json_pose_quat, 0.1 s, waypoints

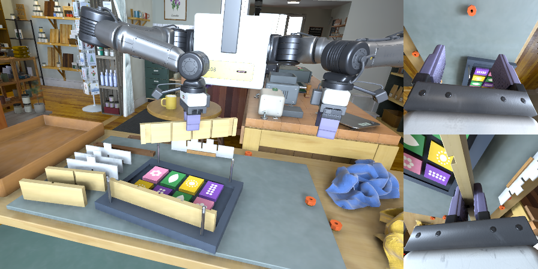R 441 -56 203, 0 0 -100, -86 -52 0, 13. L 460 300 250, 0 0 -100, 98 -17 0, 77. Base. Camera 1085 98 454, -91 -17 -39, -21 98 6
{"right": {"position": [0.441, -0.056, 0.203], "rotation": [0.001, 0.870, -0.492, -0.002], "gripper": 0.013}, "left": {"position": [0.460, 0.300, 0.250], "rotation": [0.001, 0.766, 0.643, 0.001], "gripper": 0.077}, "base": [0.000, 0.000, 0.000]}

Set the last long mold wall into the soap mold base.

{"right": {"position": [0.450, -0.055, 0.206], "rotation": [0.001, 0.806, -0.592, -0.002], "gripper": 0.007}, "left": {"rotation": [-0.004, 0.766, 0.643, 0.005]}, "base": [-0.001, 0.000, 0.000]}
